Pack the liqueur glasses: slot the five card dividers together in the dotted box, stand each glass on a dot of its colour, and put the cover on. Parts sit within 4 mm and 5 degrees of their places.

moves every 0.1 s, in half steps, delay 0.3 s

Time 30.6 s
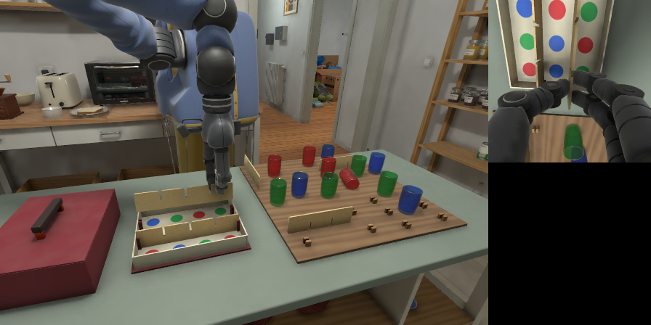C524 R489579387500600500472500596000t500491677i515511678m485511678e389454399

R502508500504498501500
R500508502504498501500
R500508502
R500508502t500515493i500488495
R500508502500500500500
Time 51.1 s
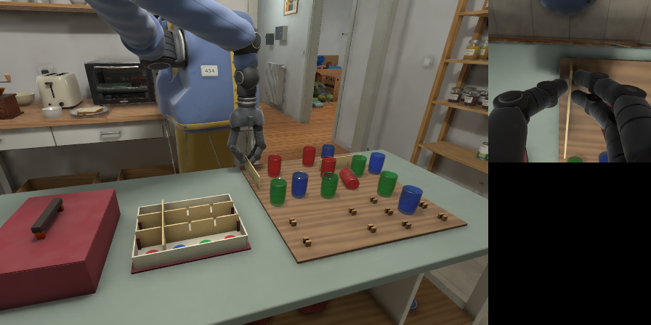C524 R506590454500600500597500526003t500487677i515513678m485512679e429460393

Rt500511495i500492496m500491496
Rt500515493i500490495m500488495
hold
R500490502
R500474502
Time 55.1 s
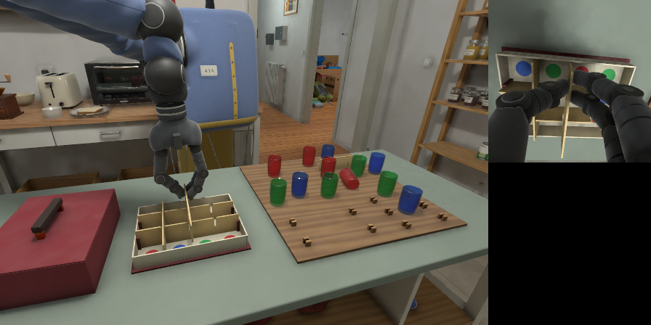C524 R468583388506600502595494532000t500490676i515510678m485509678e363463405

R501508504
R500508502
R500508502
R501508504
R501508504
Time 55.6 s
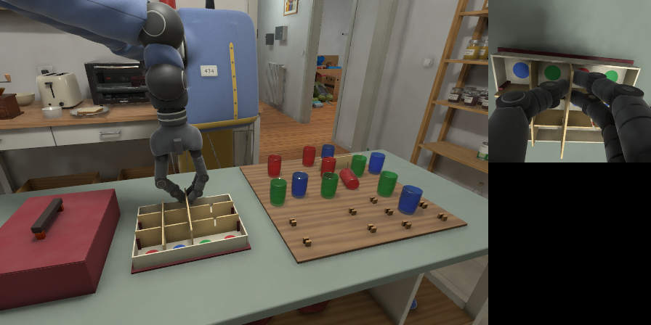C524 R468586388506600502595494532000t500490676i515511678m485509678e364463404

R500508502
R500510502
R500510502
R500508502
R501506504
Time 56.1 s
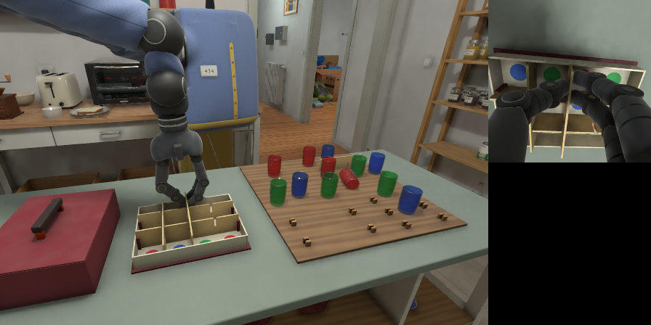C524 R468589388506600502595494532000t500490676i515510678m485509678e364465404

R501504504
hold
hold
Rt500512495
R502500501t500506498i500495498m500495498
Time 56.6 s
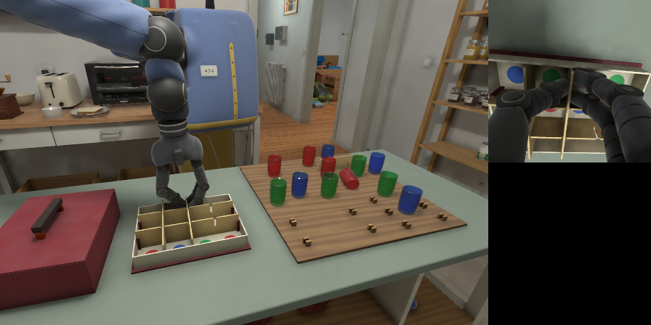C524 R468592388506600502595494532000t500490676i515511678m485509678e364467403

Rt500499500i500501500m500501500
R500500502t500498500i500502500m500502500
Rt500497500i500503500m500503500
Rt500496500i500504500m500504500
Rt500494500i500506500m500507500
Ri500504500
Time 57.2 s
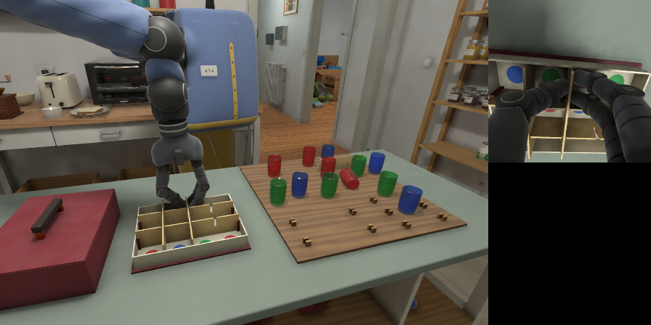C524 R468592388506600502595494532001t500488677i515512678m485510679e364467403

R501486504t500495500i500504500m500505500
R503468503
R512446509e502474508
R531424519e516460507
R557428532500492500500e541456499
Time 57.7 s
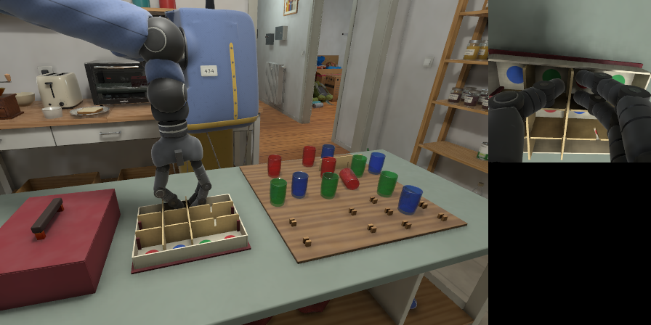C524 R468591388506600502595494532014t500481677i515518678m485517679e364467403

R578454543500478502500e569462486
R592478550500470502500e589474477
R598492551500468502500e597480475
R597498553498468500500e600484478
R595498556498468500500e599488483
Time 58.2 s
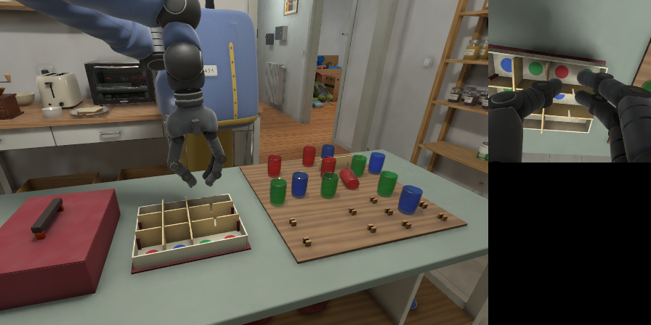C524 R479576394505600502592494539017t500479677i515519678m485519679e373456403

R595496554500468500500e600490487
R597496553500468500500e602490490
R597498553500468500500e605492494
R595500556500468500500e604494498
R595498556500468500500e601494503
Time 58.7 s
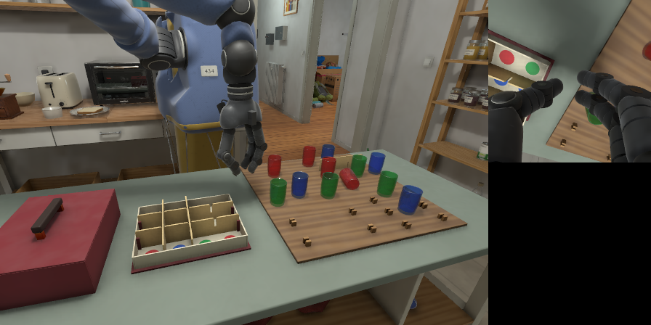C524 R505575408503600502576496565017t500479677i515519678m485519679e402450398

R595498554498468500500e602496507
R597498553498466500500e604496512
R597496553500466498500e603496519
R597498553500468498500e600498522
R595498554498468500500e601498526
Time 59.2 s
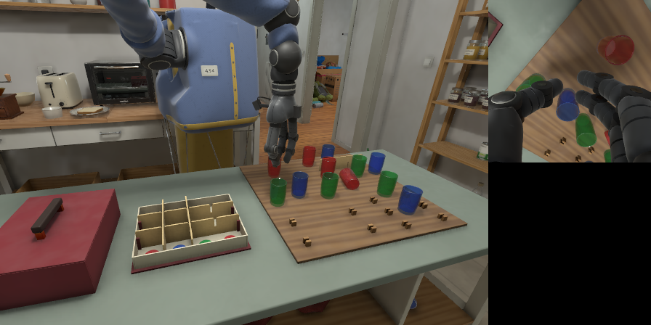C524 R532576423501600502552497585017t500479677i515519678m485519679e433447399

R595498556498468500500e602502529
R597498555498468499500e597500535
R595498554500468498500e596500539
R595498554500468500500e595502543
R595498554498468499500e594504548
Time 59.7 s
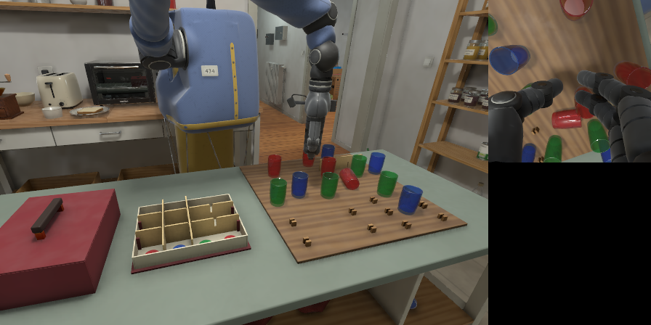C524 R558575437500600502523498597017t500479677i515519678m485519679e463445407

R595498554498468499500e591504553
R595498554498468499500e589504555
R595500554498468499500e586506558
R580504545500474498500e572510551
R555510532500484498500
